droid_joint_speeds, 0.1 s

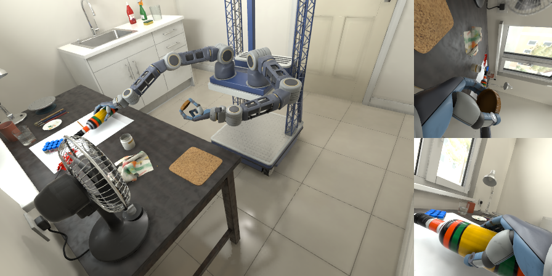R joints 23 75 24 41 60 -34 -34, 1006 -432 811, 72 -16 -67, 22 -87 44, 57, tips 12 5 105, 17 74 106, 3 75 105, -10 75 102. L joints 59 96 92 87 3 34 56, 816 127 938, 11 -78 61, -65 41 64, 49, tips 12 -10 105, 20 -71 105, 6 -72 105, -8 -36 47. Torso joints 377. Camera 1367 811 1457, -53 -56 -64, -64 76 -14

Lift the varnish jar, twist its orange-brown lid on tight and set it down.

[0.00, 0.00, 0.00, 0.00, 0.00, 0.00, 0.00, 0.48, 0.000, 0.000, 0.000, 0.000, 0.000, 0.000, 0.000, 0.000, 0.000, 0.000, 0.000, 0.000, -0.69, 0.35, 0.32, -0.49, 0.13, 0.39, -0.39, 0.58, 0.015, 0.001, 0.000, 0.000, 0.000, 0.000, 0.000, 0.000, 0.000, 0.000, 0.000, 0.000, 0.000]
